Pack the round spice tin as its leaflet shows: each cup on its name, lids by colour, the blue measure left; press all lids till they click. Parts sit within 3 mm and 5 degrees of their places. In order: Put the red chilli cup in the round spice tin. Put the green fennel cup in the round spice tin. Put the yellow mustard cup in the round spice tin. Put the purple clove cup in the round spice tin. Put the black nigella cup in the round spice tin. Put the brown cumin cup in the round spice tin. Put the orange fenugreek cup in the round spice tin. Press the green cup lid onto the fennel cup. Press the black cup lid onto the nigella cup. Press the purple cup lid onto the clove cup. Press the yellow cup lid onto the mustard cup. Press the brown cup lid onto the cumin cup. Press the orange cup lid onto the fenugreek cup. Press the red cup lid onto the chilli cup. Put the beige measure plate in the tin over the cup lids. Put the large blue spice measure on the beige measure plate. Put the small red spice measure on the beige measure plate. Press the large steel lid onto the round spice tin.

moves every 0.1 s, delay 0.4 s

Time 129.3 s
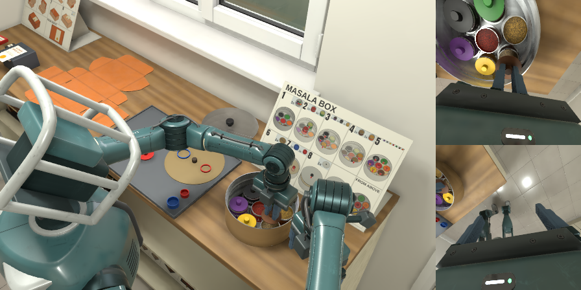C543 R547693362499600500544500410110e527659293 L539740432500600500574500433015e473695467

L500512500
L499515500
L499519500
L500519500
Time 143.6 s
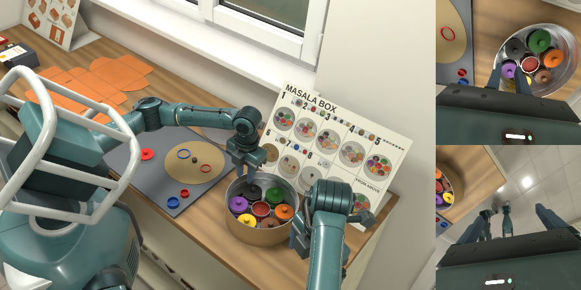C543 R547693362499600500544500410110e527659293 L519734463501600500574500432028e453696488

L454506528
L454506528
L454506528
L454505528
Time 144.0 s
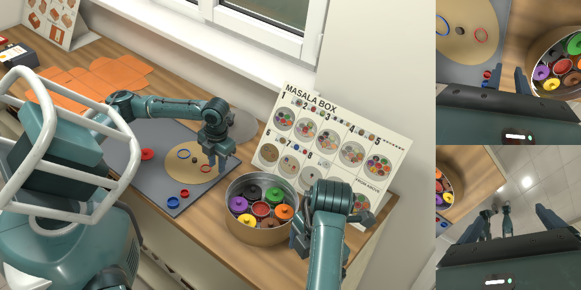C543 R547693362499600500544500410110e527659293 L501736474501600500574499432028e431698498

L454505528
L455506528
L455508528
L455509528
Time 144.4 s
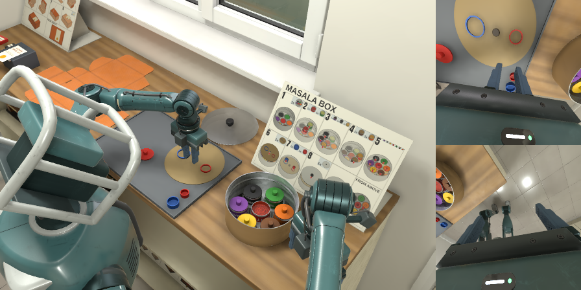C543 R547693362499600500544500410110e527659293 L478739488501600500574500432028e408695502

L456511527
L459513525
L467514520
L476512515e486493492
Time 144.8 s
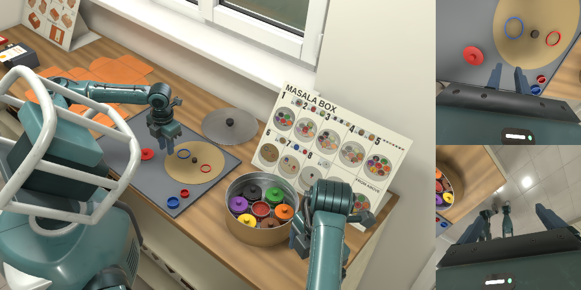C543 R547693362499600500544500410110e527659293 L457742500500600500574500432028e385686499

L487507508
L496503503
hold
hold
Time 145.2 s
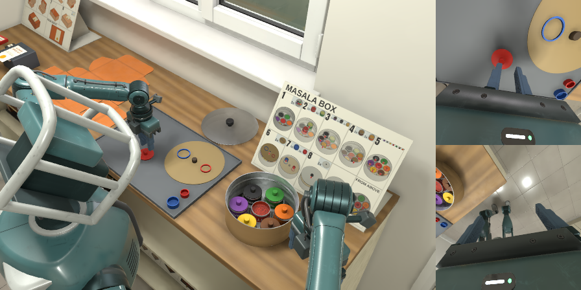C543 R547693362499600500544500410110e527659293 L441748510500600500574500432028e371676493

hold
hold
L500509500
L500518501
L500519501
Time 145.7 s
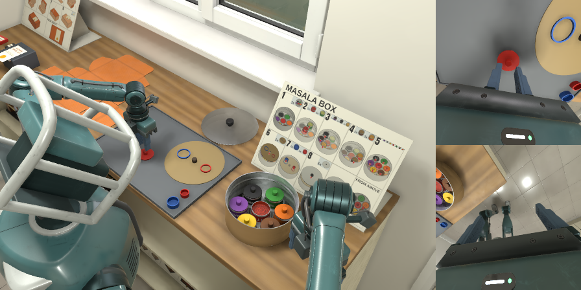C543 R547693362499600500544500410110e527659293 L439749511500600500574500432028e369676491

L500515500
L501509499
L500505500
hold
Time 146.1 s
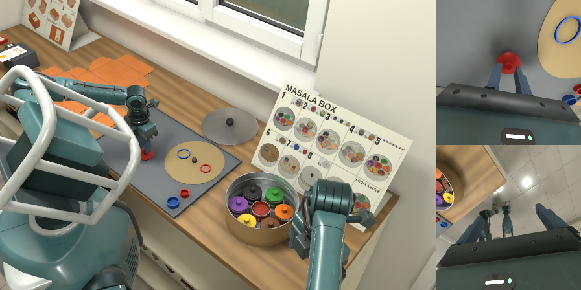C543 R547693362499600500544500410110e527659293 L439753511500600500574500432028e370676492

hold
hold
L500500500500500500472
hold
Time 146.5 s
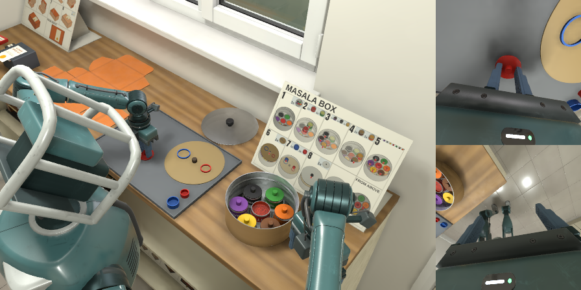C543 R547693362499600500544500410110e527659293 L439758512500600500574500432028e371677493

hold
hold
hold
hold
L502493499
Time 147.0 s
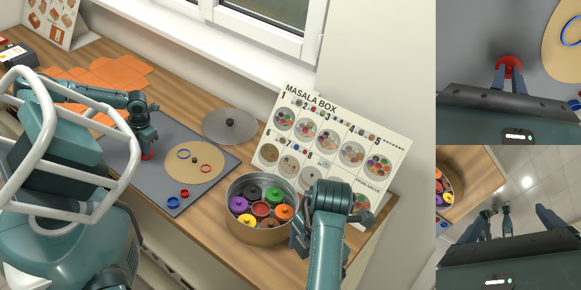C543 R547693362499600500544500410110e527659293 L439758512500600500574500432015e371677493

L504481497
L511472492
L522469485
L531473479
L537479475
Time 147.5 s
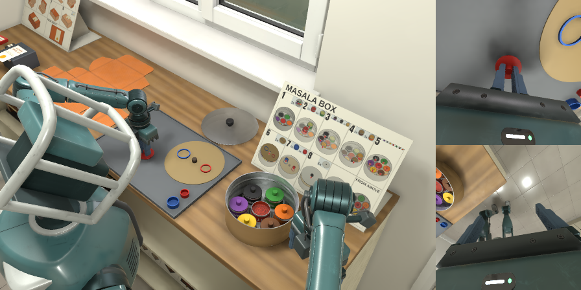C543 R547693363499600500544500410110e527659293 L440755511500600500574500432015e371677493

L540486473
L541490472
L542492471
L542493471
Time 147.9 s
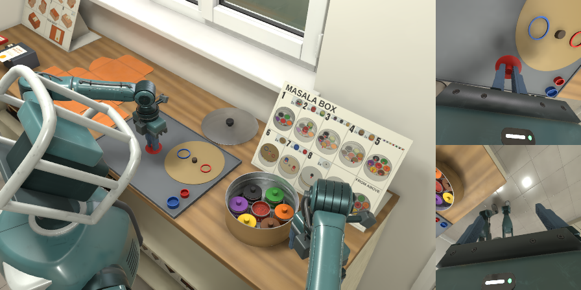C543 R547693362499600500544500410110e527659293 L450743504500600500574500432015e375679495

L541493471
L542493472
L542493472e552510498
L541493471e551506495
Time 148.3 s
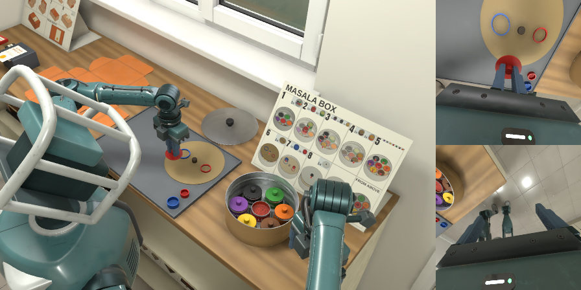C543 R547693362499600500544500410110e527659293 L466739493500600500574500432015e392689500

L541493471e551504491
L541493471
L542493471e547496486
L542494471e545491484
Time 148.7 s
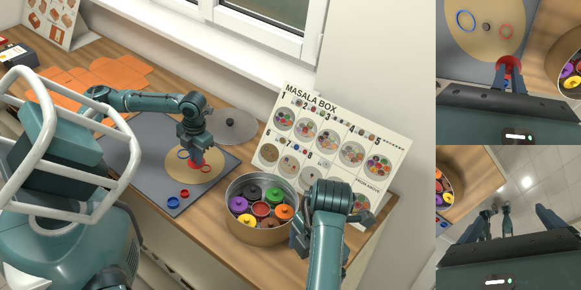C543 R547693362499600500544500410110e527659293 L487736479500600500574500433015e414695501

L542495471e543491481
L541497471
L541500472
L539504473
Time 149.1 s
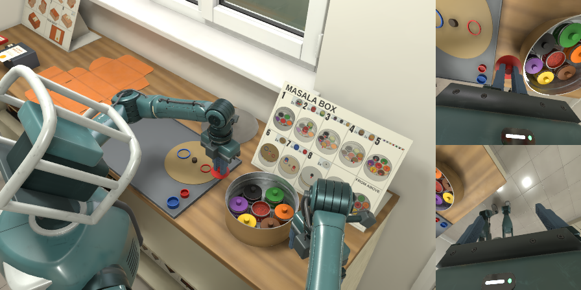C543 R547693362499600500544500410110e527659293 L503733468500600500574500433015e437696496

L533508477
L524509484
L514507491
L506504496
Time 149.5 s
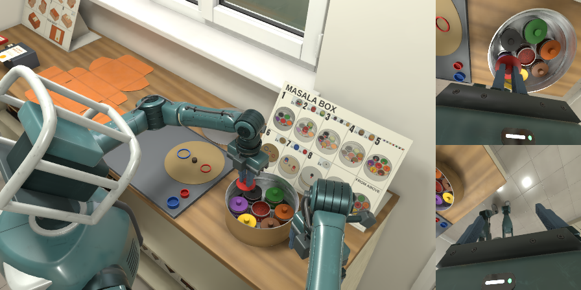C543 R547693362499600500544500410110e527659293 L524732454499600500574500433015e456693486

hold
hold
hold
L500511501
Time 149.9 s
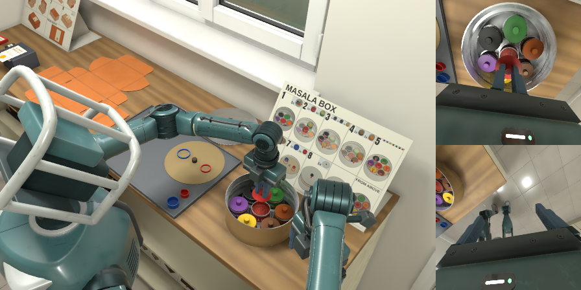C543 R547693362499600500544500410110e527659293 L533735447500600500574500432015e465694477

L500523501
L500529501
L501527500
L500521499
L500514499
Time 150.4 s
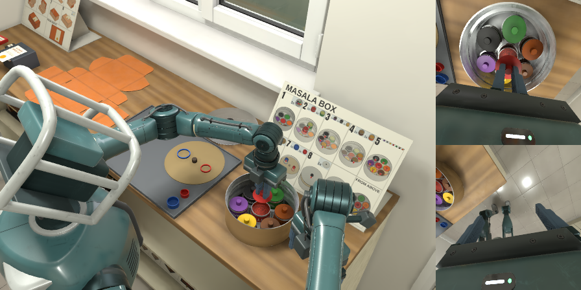C543 R547693362499600500544500410110e527659293 L533737447500600500574500432015e465695477

L500512500
L500513500
L500516500e499503500
L500520500
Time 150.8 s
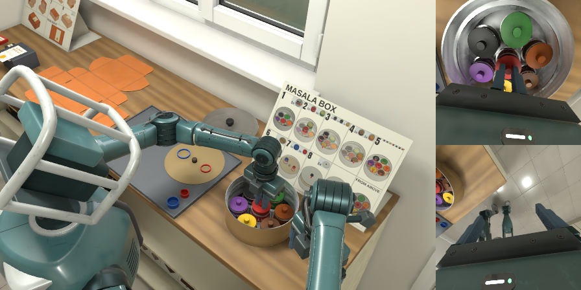C543 R547693362499600500544500410110e527659293 L533748448500600500574500433015e465700476

L500520500
L500519500
L500511500
L500504500
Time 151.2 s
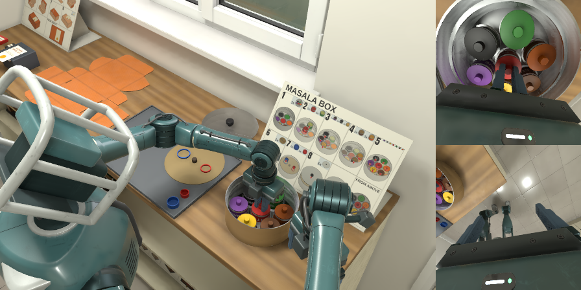C543 R547693362500600500544500410110e527659293 L533751448501600500574500433015e464701476

L500502500
hold
hold
hold
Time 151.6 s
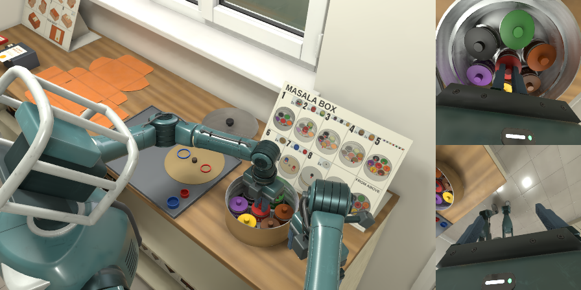C543 R547693362500600500544500410110e527659293 L533751448501600500574500432015e464701476

L500500500500500500500
hold
hold
hold
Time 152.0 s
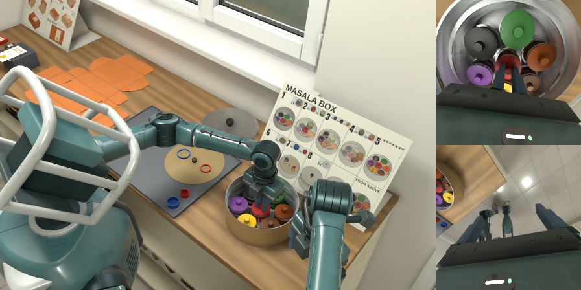C543 R547693362499600500544500410110e527659293 L533751448500600500574500433015e464701476

L500500500500500500513
hold
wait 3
L500490501
L498478502
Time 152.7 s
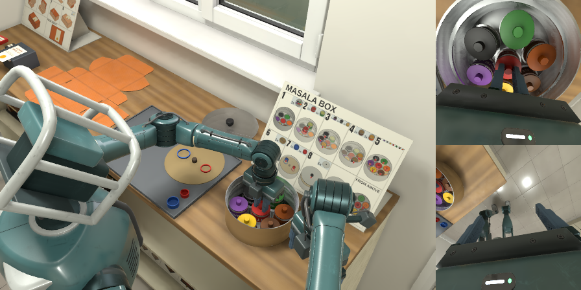C543 R547693362499600500544500410110e527659293 L533750448500600500574500433023e464700476

L493470508
L486469516
L478475525
L470485532500501501500
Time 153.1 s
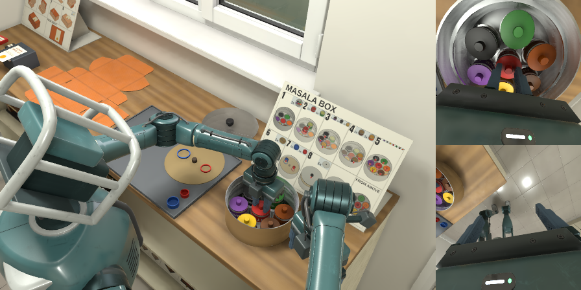C543 R547693362499600500544500410110e527659293 L533750448500600500574500433028e464700477

L466494536
L466501537e460499526
L465506537500501500500
L465508537
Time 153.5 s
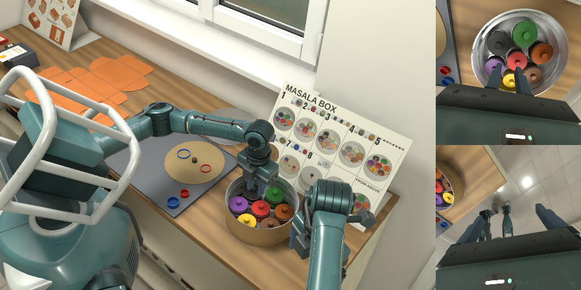C543 R547693362499600500544500410110e527659293 L529737452501600500574500432028e459695483

L466509537
L466510537500501501500
L466511537
L466512537
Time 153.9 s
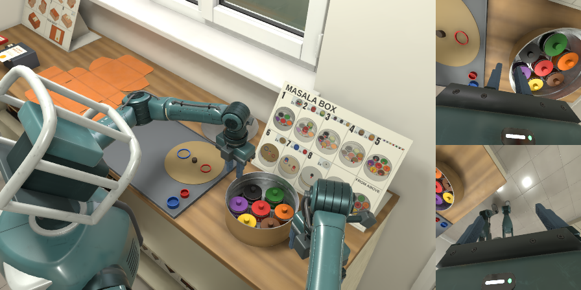C543 R547693362499600500544500410110e527659293 L512736470500600500573500431028e442695494

L468514535
L470515532500501500500
L476514526
L483512519
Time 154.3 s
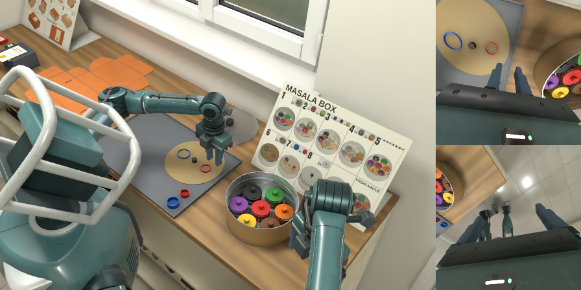C543 R547693362499600500544500410110e527659293 L497740487500600500572500430028e424695500

L491507511
L497502504
hold
hold
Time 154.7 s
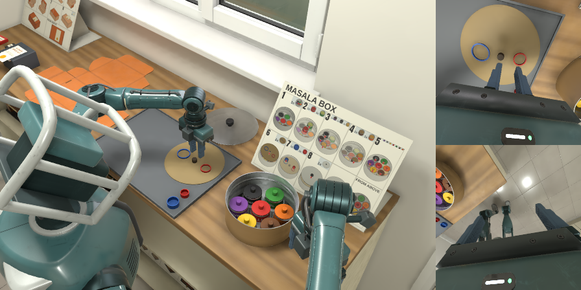C543 R547693362499600500544500410110e527659293 L484746500500600500571500430028e409694502

hold
L501513501500498500500
L501524502500496500500e502502500
L501524502e501502500
L500517501e501505499
